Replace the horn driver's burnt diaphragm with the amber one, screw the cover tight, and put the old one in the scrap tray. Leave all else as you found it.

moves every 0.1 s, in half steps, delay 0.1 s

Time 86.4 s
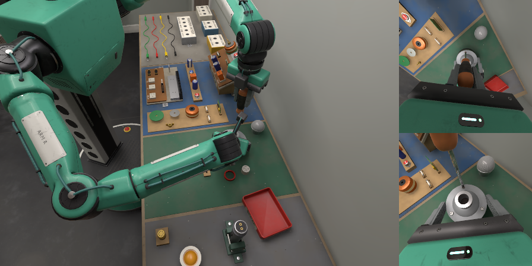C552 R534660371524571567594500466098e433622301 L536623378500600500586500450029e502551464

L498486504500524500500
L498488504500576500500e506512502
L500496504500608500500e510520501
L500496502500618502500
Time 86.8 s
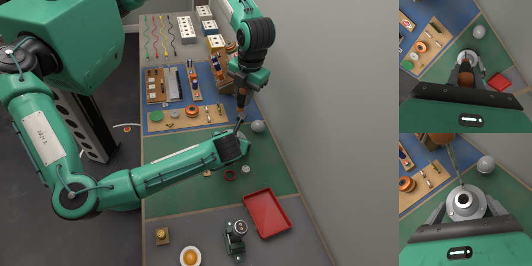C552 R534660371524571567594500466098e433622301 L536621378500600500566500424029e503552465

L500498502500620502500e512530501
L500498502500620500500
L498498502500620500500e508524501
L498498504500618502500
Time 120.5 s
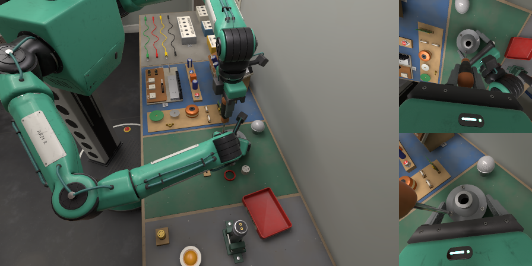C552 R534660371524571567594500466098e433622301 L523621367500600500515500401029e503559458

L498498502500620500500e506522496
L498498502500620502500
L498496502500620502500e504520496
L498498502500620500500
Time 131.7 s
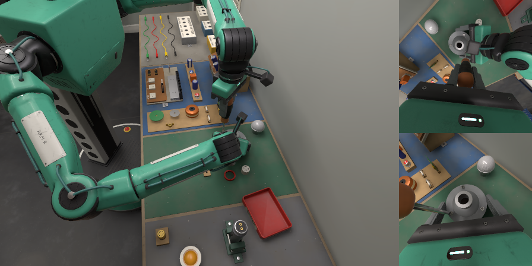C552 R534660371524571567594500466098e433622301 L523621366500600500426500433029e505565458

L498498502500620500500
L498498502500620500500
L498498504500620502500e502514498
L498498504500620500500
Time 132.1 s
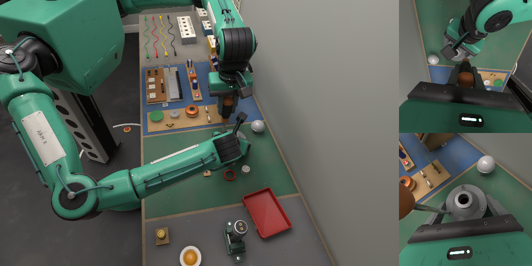C552 R534660371524571567594500466098e433622301 L523621366500600500400500503029e506568458

L498498502500620500500
L498498502500620500500e502516496
L498498504500620500500
L496496504500618500500e502512496
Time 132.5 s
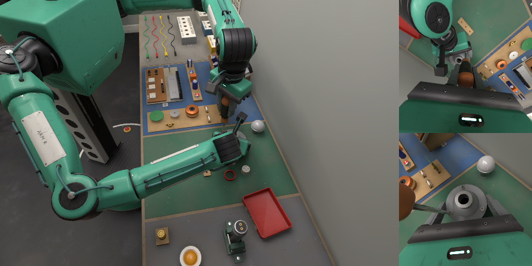C552 R534660371524571567594500466098e433622300 L522621366500600500448500586029e507571459

L496498504500618502500
L498498502500620500500e500508498
L500498504500620500500
L498496504500612500500
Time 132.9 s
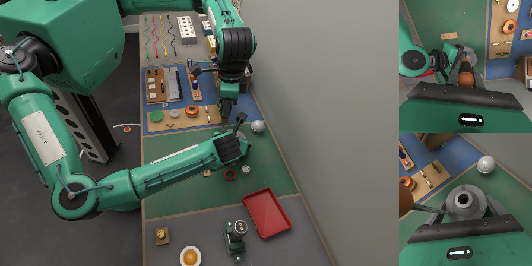C552 R534660371524571567594500466098e433622300 L522621366500600500522500598029e507572459

L498498504500572502500
hold
L498498502500504500500
hold
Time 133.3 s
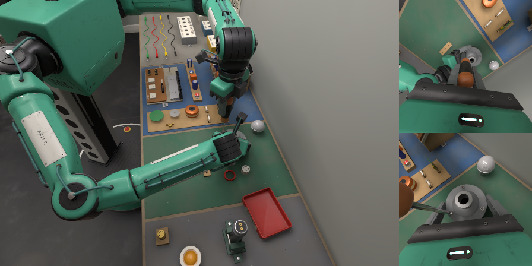C552 R534660371524571567594500466098e433622300 L522620367500600500569500573029e508574459

hold
L498504504
L498508504
L498510502e500504496
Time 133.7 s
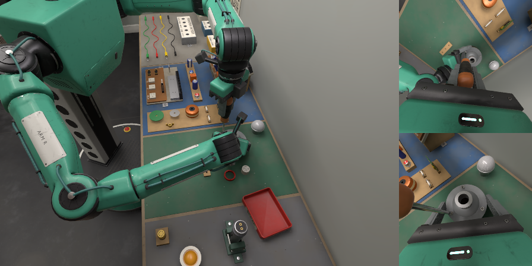C552 R534660371524571567594500466098e433622300 L522621366500600500569500573029e508574459

L498506502500492500500e498498496
L498502502500454500500e498500494
L498502502500414500500
L498502502500392500500e498498496
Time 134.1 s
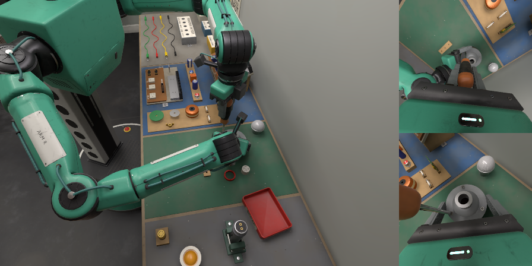C552 R534660371524571567594500466098e433622301 L522622366500600500558500581029e507574459

L498502502500386498500
L498502502500386498500e496492496
L498504502500386500500
L498504502498386500500
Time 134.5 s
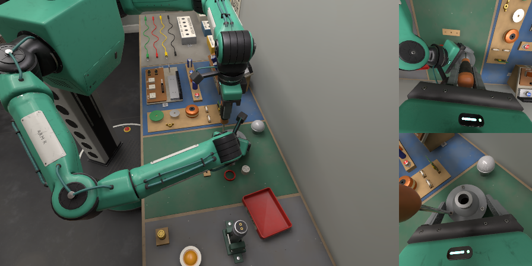C552 R534660371524571567594500466098e433622301 L522622366500600500482500598029e507572459

L498504502500386500500e498498494
L498504502500386500500
L498504504500386500500e496490498
L498504504498386500500
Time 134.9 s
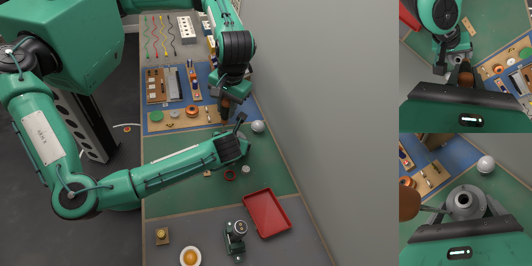C552 R534660371524571567594500466098e433622301 L522622366500600501415500553029e507570458

L498504504498386500500
L498504502500386500500e496494494
L498504502500386500500
L498504502500386500500e496492494
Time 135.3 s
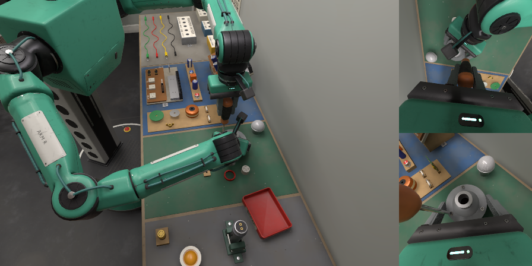C552 R534660371524571567594500466098e433622301 L522622366500600500404500474029e506568459

L498504504500386500500
L498504504500386500500e496492496
L498504504500384500500
L498504504500386500500e494488494
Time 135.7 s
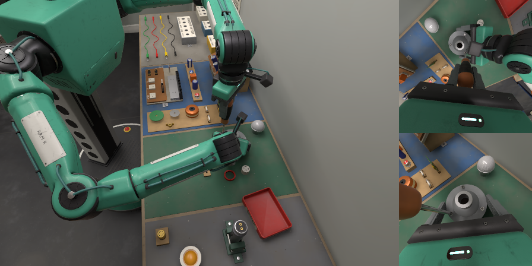C552 R534660371524571567594500466098e433622301 L523622366500600500464500407029e505564458

L498504502500386500500
L496504502500386500500
L496504502500386498500e494488494
L496504504500386498500
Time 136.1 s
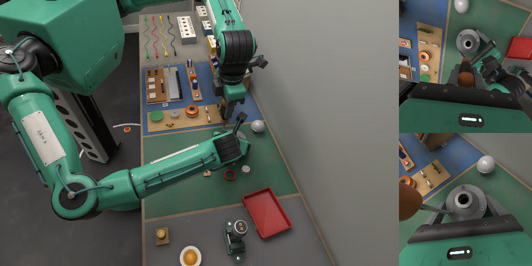C552 R534660371524571567594500466098e433622301 L523622367500600500545500410029e504560458

L496504502500394500500e492486495
L498504502500432500500
L498504502500472500500
hold
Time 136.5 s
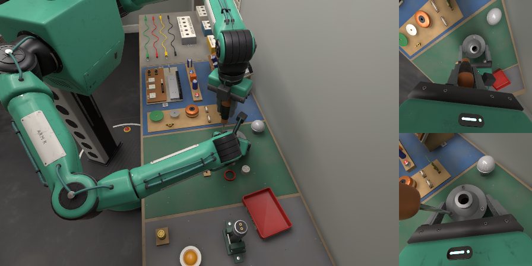C552 R534660371524571567594500466098e433622301 L522622367500600500588500452029e502557458

hold
L498494504500498500500
R500498502500500500512 L498482502500494500500
L498468502
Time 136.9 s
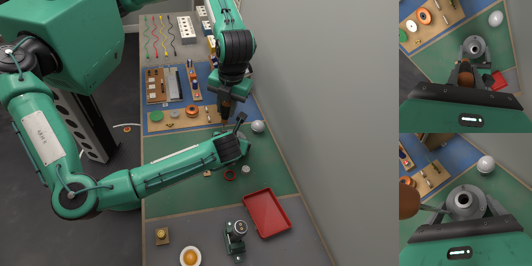C552 R534660371524571567594500466098e433622301 L522622367500600500589500454029e502557458

R498496502 L496458504
R494488494 L498442506
R491476483 L499428510
R488464471 L496434526e493470519
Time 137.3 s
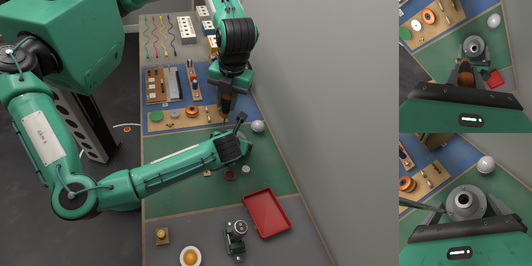C552 R534659371524571567594500466110e433622300 L523614367500600500590500455029e501554458

R486458467 L493450551500502500500e501468546
R491456479 L493472579500504500500e515478573
R496458496498500500500 L495488597500506500500e520486593
R500458506488498503500 L495496607500506500500e519490601
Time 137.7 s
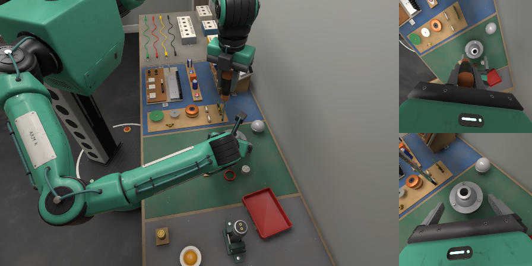C552 R531651364524571567594500466110e430618297 L522603376500600500589500454029e502547468

R503458510472496506460 L493498609500508502500e513492601
R503472518451494513460 L491498609500508502500
R504492522435492519460 L491498607500506500500
R506502524427488521479e591422570 L495500597500506500500
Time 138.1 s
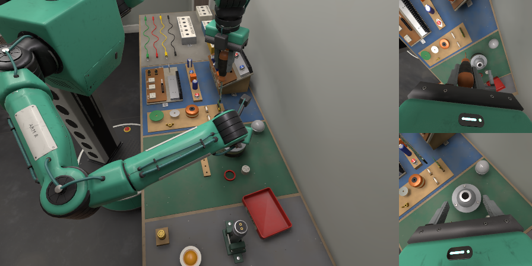C552 R532644366518583552595499469073e437609299 L521603398500600500586500450029e505544491

R505506520431488521500e590424580 L496502582
R503508514445492516500e569448571 L494508559502504500500e497506550
R501512508463494513500 L494514536e500506528
R500508502480496507500 L495508512
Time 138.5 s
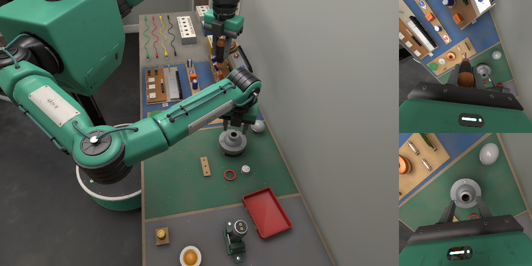C552 R533646371502600505597499477052e456593315 L520604417500600500584500446029e504545509

hold
L498498498
hold
R496498502
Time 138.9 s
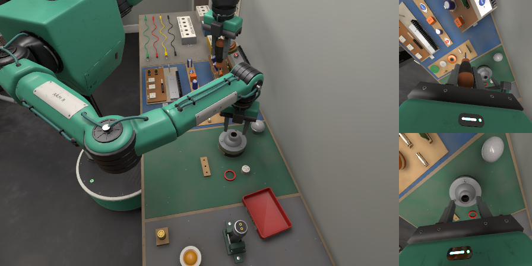C552 R533647371499600500598501478052e457593317 L520606418500600500584500446029e504546510

hold
hold
L498500498
hold
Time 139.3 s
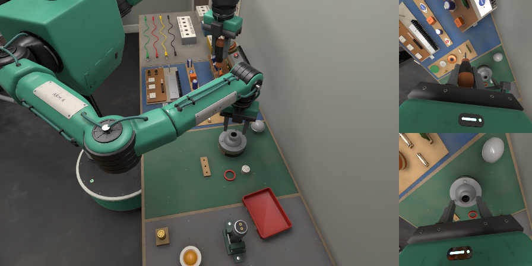C552 R533647371499600500598500479052e457593317 L520606418500600500584500446029e504546510

L498498498
hold
hold
R498510500
R498520500
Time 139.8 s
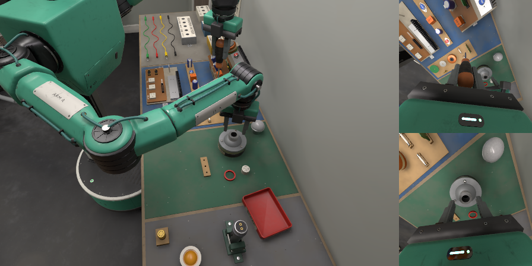C552 R533647371499600500598500479052e457593317 L520606417500600500584500446029e504546509

R498528498
R498528498
R498524498
R498516500
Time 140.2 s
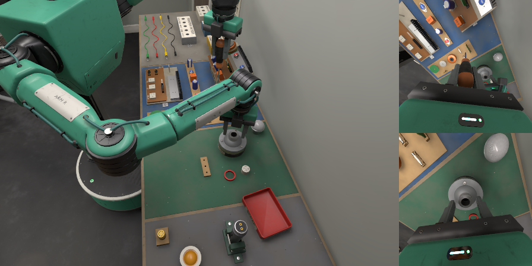C552 R533653371499600500598501478052e457596317 L520606417500600500584500446029e504546509

R498508502
hold
R498498500
R498498500500500498460
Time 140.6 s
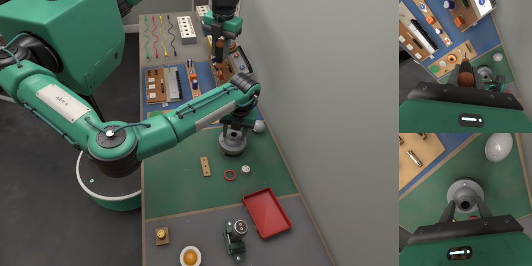C552 R533656371499600500598501479052e457597317 L520606417500600500584500446029e504546509

R498498500500500498460
R498498500500500500460
R498498500500500500468
R498496500
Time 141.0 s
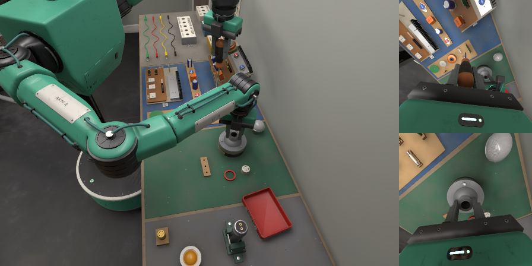C552 R533656371500600500598500479032e456597317 L520606417500600500584500446029e504546509

R498488500
R498480500
R496482500
R496488500
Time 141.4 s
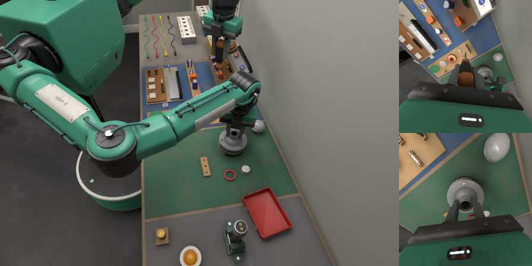C552 R533653371500600500598500479032e456597317 L520606417500600500584500446029e504546509

hold
hold
R498498502
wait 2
R498482500
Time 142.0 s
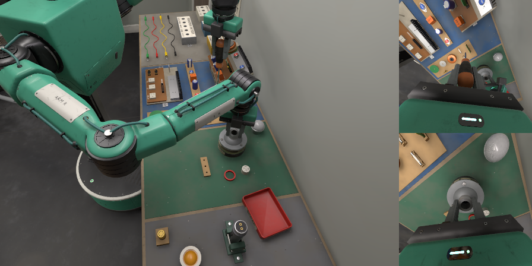C552 R533653371500600500598500479032e456596317 L520606417500600500584500446029e504546509

R496466500
R484458499
R468462496e487480481 Le502502496
R441476494e471484464
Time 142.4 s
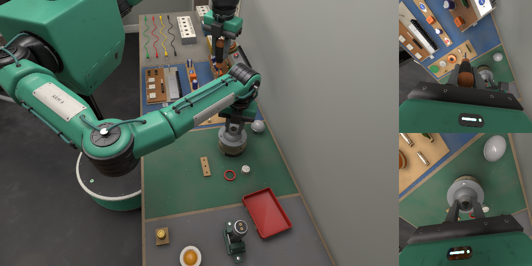C552 R530646370500600500598500479032e455593314 L520606417500600500584500446029e504546509

R419490492
R403498489
R395498487
R391498487
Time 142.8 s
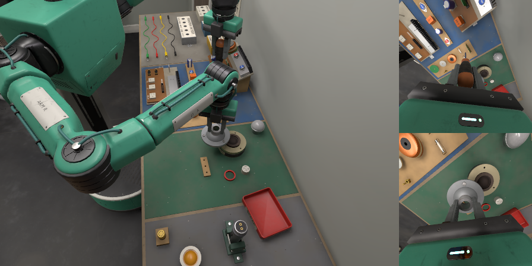C552 R511645368501600500598499479032e444592303 L520606417500600500584500446029e504546509

R393498489
R401506491e443504456
R415520492e449506463
R441544494
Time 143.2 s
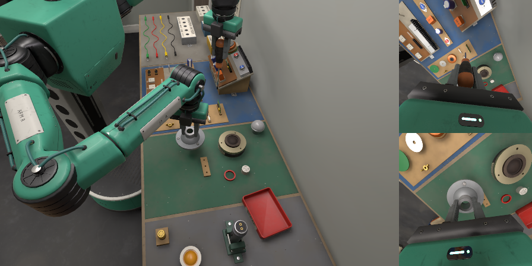C552 R493646366501600500598499479032e434593295 L520606417500600500584500446029e504546509

R468564496
R486568499
R494560500
R498544502
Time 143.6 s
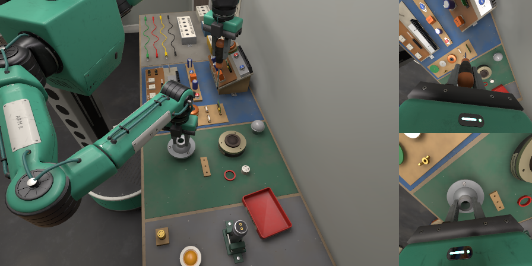C552 R487661365500600500598500479032e429600292 L520606417500600500584500446029e504546509

R498526502
R498510502
R498502502500500500520
hold
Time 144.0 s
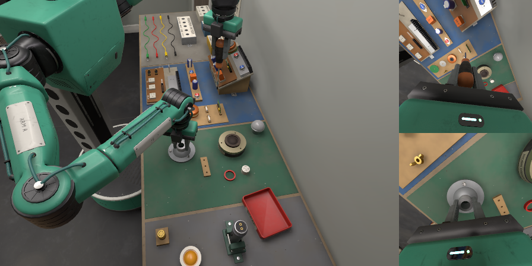C552 R487665365500600500598500479045e429602292 L520606417500600500584500446029e504545509

hold
R498498500
hold
hold
L498498502
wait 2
R498482502
R500464502
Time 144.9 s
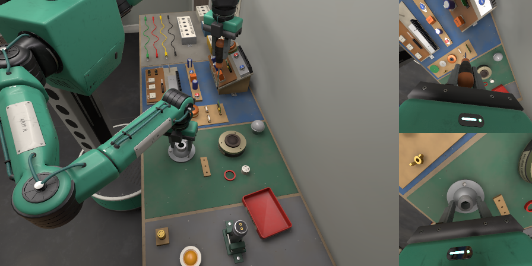C552 R487665365500600500598500479052e429602292 L520606417500600500584500446029e504546509

R508448501
R522442502500500500522e517468507
R549456507
R573476511
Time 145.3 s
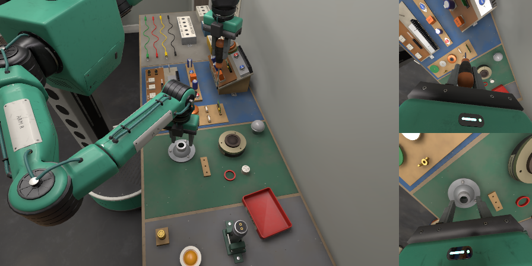C552 R489655365500600500598500479060e430598293 L520606417500600500584500446029e504546509

R591492514
R603496513
R607498513
R605498513e564494562
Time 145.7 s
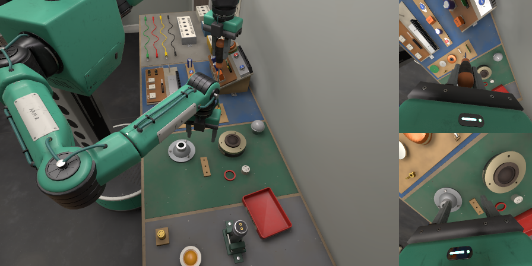C552 R508652368499600500598501479074e442596301 L520606417500600500584500446029e504546509

R595500513
R583500510
R559508508
R536516504
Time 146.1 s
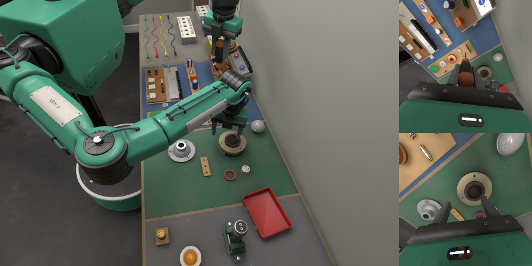C552 R528653370499600500598501479074e454596313 L520606417500600500584500446029e504546509

R516514501
hold
hold
hold
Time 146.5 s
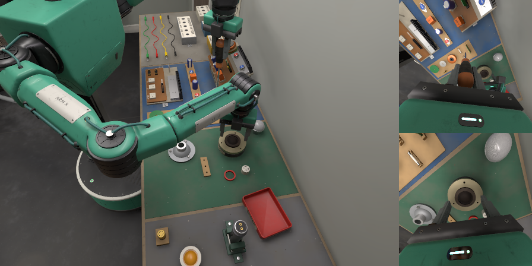C552 R533655371500600500598500479074e457597317 L520606417500600500584500446029e504546509

hold
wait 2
R496498498
hold
R498498500
